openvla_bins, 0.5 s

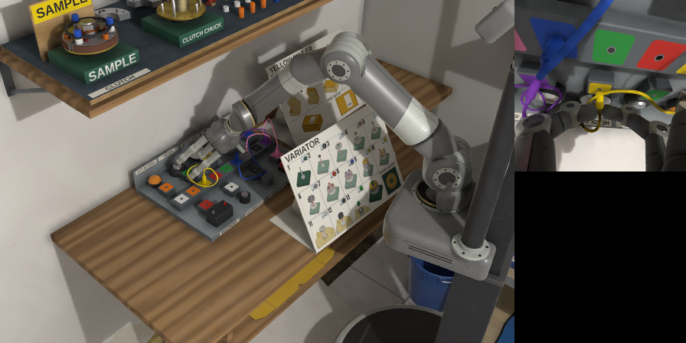R -164 -65 1975, -50 39 78, -57 52 -63, 5, tips 0 -16 158, 30 120 161, 0 12 160, -30 119 162. Base. Camera 2116, -1 -78 -63

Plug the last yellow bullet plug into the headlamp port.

128 133 132 128 128 128 0 128 128 128 128 128 129 128 127 128 128 127 129 128 128 128
